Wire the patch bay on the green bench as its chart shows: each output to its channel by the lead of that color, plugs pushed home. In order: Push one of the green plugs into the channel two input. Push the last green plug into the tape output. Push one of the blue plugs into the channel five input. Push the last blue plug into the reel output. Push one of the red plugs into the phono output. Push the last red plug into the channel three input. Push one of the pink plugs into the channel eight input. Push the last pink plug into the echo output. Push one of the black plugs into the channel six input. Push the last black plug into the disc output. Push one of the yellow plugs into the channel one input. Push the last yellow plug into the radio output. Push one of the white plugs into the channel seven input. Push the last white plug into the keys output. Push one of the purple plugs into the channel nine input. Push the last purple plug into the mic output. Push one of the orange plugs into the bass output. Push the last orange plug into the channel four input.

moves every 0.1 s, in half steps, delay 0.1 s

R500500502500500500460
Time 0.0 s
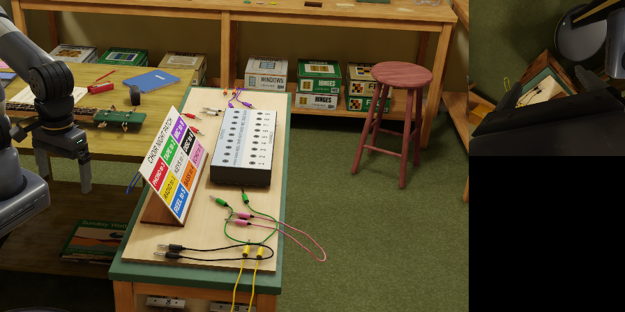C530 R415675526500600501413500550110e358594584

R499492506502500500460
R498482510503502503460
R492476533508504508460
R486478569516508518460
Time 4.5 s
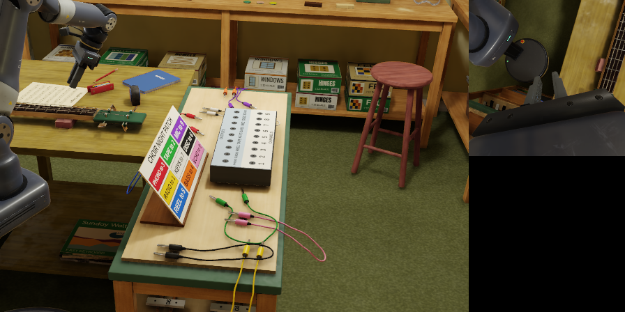C530 R376691694454587479458500591023e366604639

B502501483
B503502474
B504502466
B505502458
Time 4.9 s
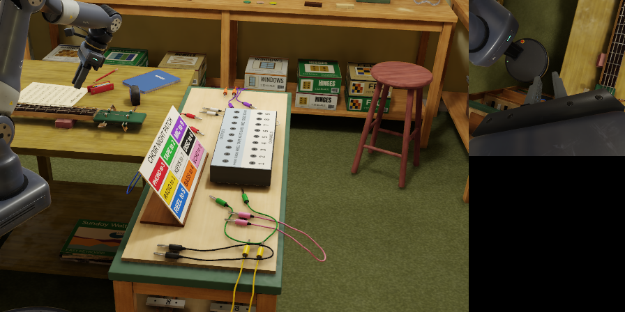C530 R382691692453587482464500593023e370604638

B506503450
B507504444
B508504439
B509504432
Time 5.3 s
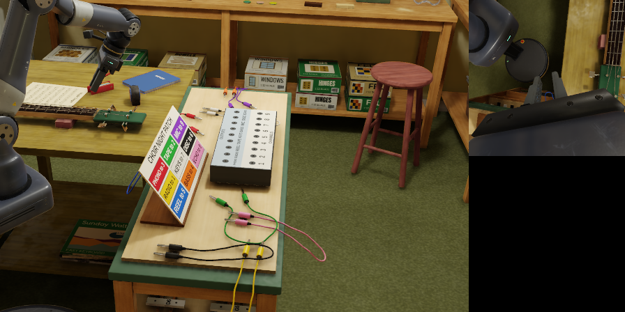C530 R396691688451587488476500597023e376604636

B509504427
B509504424
R498498498 B510504421
B510504419
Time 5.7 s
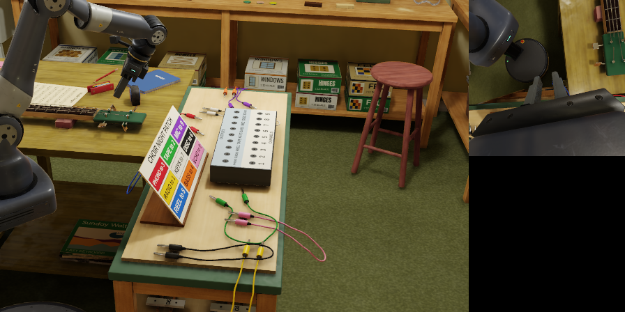C530 R417691677450587499498500600023e386604631

B510505419
B510505417
B510504420
B510504420
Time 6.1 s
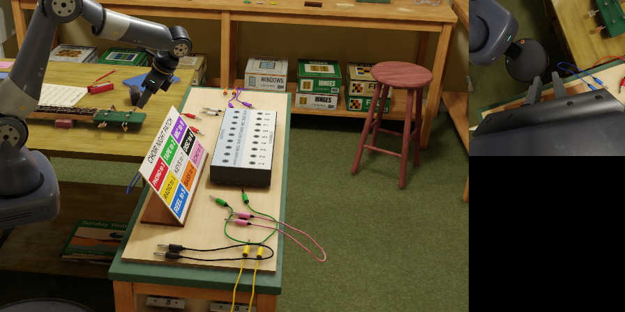C530 R440691657452587513525500597023e399604619

B510504424
B509505427
B509504431
B508504437
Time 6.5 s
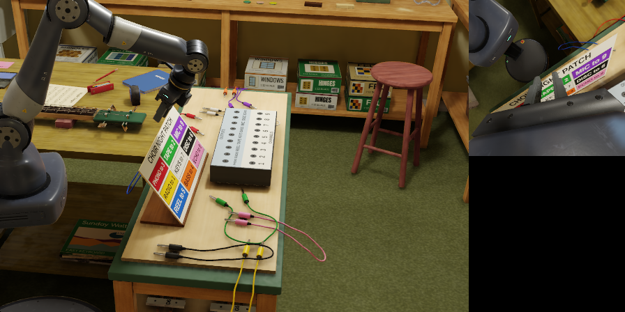C530 R454691636456586524547500588023e405604609

B507503442
B506503449
B505503456
B505502463
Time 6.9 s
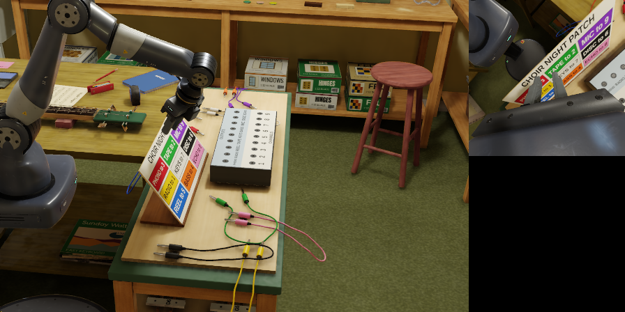C530 R461691618460586531561500579023e408604601

B504502471
B502501480
B501501489
hold
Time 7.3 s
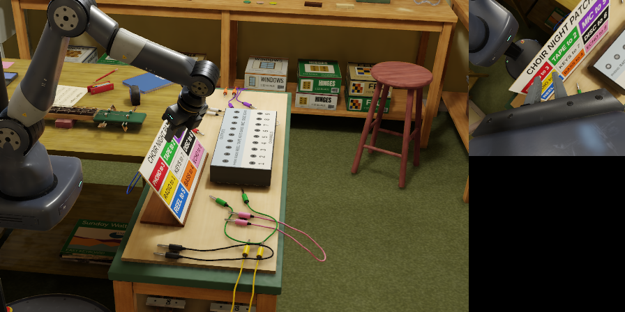C530 R463691610463586534567500574023e409604597

hold
hold
hold
E505500
E523500
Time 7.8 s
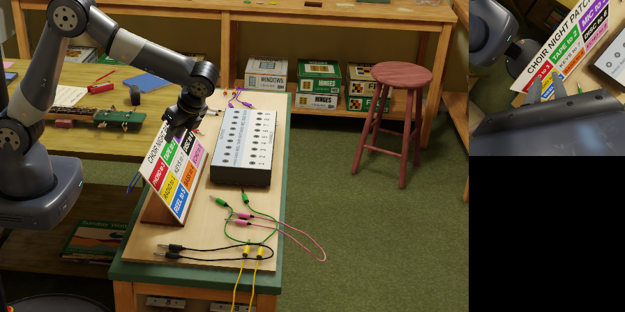C530 R463691610463587534567500574023e409604597

E552500
E585500
E615500
E636500
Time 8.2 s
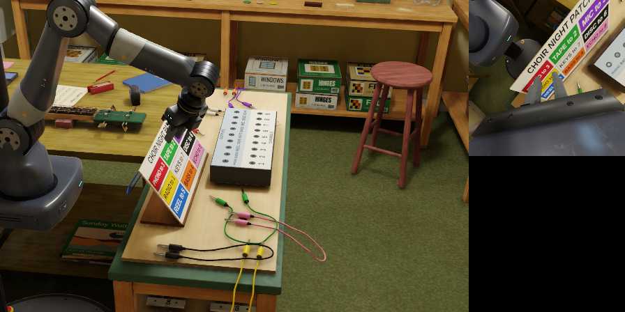C530 R463691610463587534567500574023e409604597

E646500
E642500
E628500
E602500
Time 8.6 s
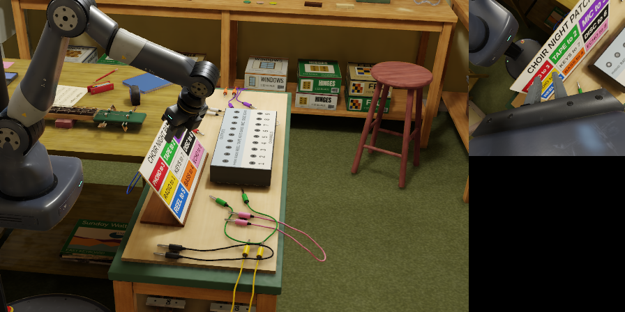C530 R463691610463587534567500574023e409604597

E567500
hold
hold
hold
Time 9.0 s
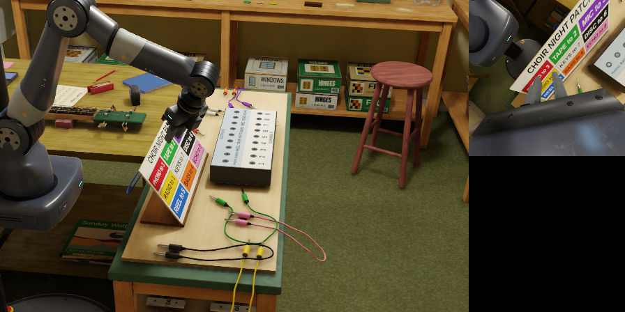C530 R463691610463587534567500574023e409604597

hold
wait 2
R498496500
R502486498
R509480498
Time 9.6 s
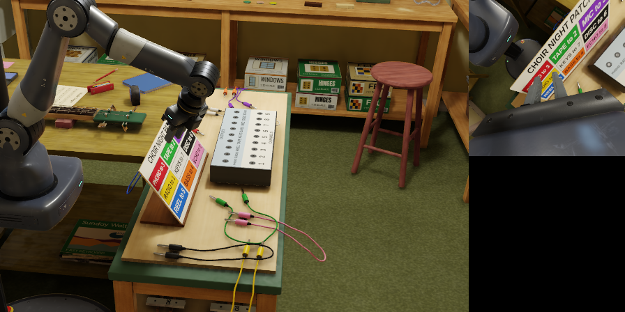C530 R463690610463587534567500574023e409604597

R534504495
R563536493
R582566491
R586582490500498500500
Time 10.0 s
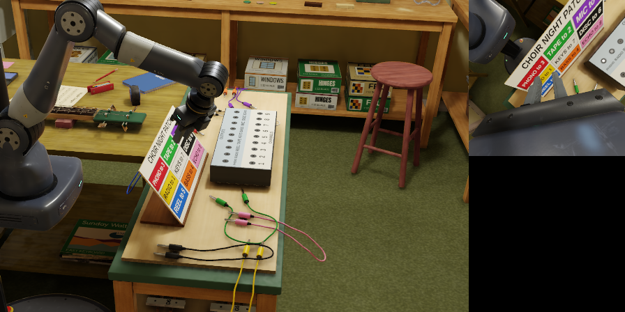C530 R474694609463586534567500574023e421612596

R588590490
R588592490
R584594491
R575594492
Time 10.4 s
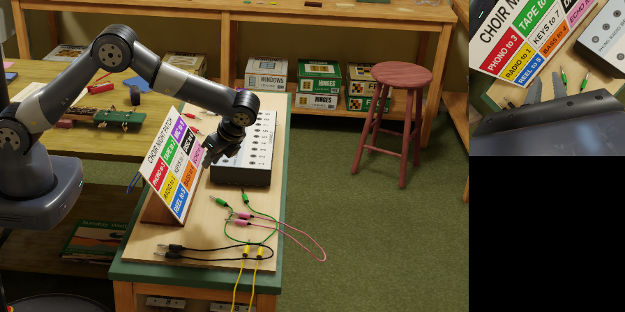C530 R493714607462586533566501575023e440633594

R558592496
R540586502
R517566508
R498548508500498498500
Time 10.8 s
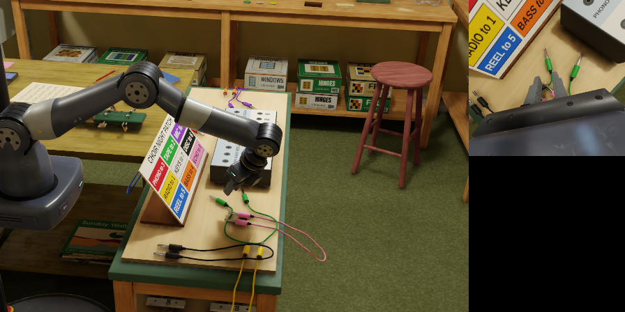C530 R504733607462586533567500575023e449651594

R492526507
R493512503
hold
hold
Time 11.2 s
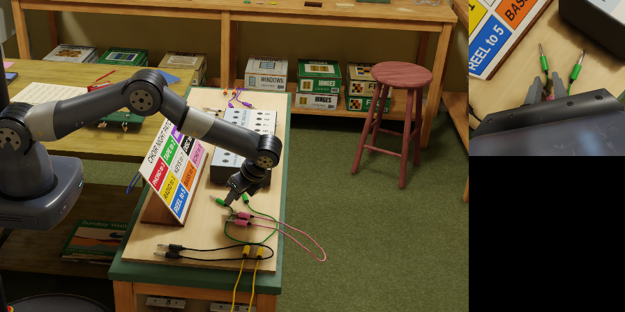C530 R503739608462586533566500575023e449652594

hold
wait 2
R492498507
R483500513498502500500
R475504519
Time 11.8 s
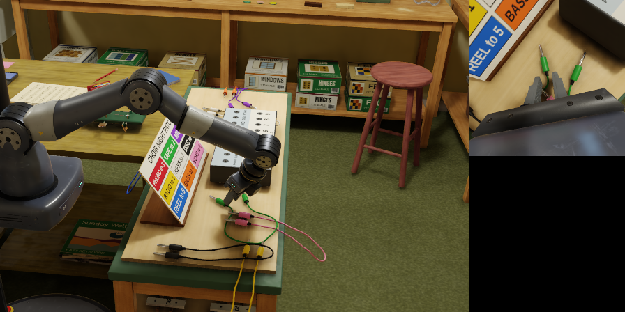C530 R502739609462587533566500575023e449649595

R471510522500502500500
R475518521
R483520515
R490520508
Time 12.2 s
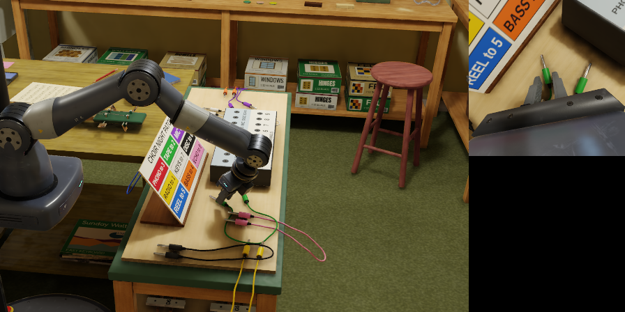C530 R497742614463587533567501574023e447646597

R496516501
R498510500
hold
R498502500500500498477
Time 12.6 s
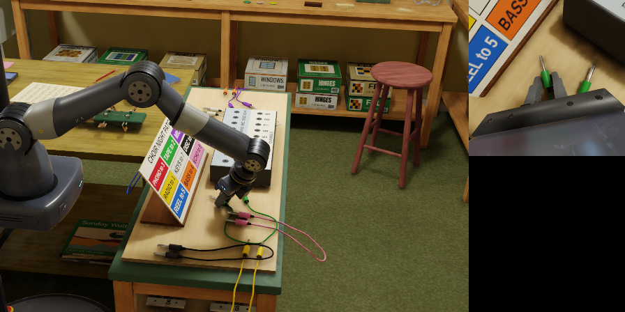C530 R497745614463587533567500574023e448647597

hold
R498502500
hold
hold
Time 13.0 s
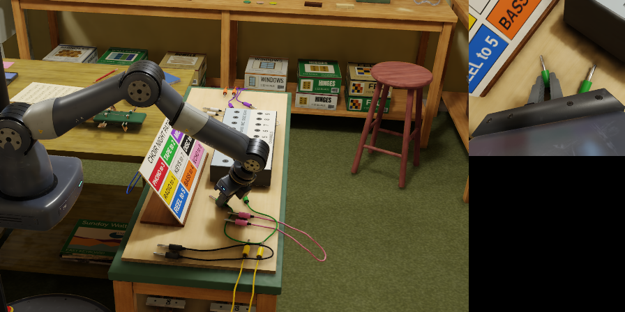C530 R497745614463587533567500574014e448647597

hold
R500490502
R500472502502500498500
R500442502508494493500
R499420504515488487500
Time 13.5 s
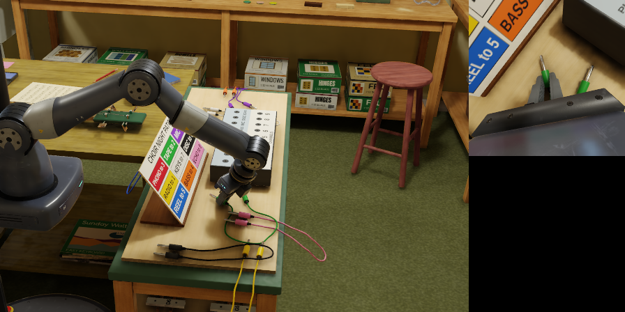C530 R497741614464587534566498575013e446643597

R502416509525480479500
R505420513534474473500
R507434516536472467500
R508448518535474462500
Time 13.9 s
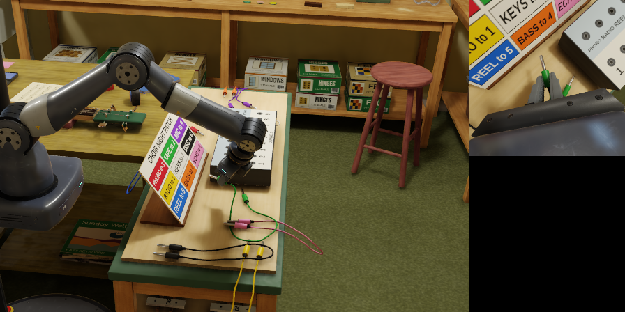C530 R498724617472584547551472581013e440632595

R510456521533474458500
R511464523532476458500
R513470525530478457500
R516474530526478452500
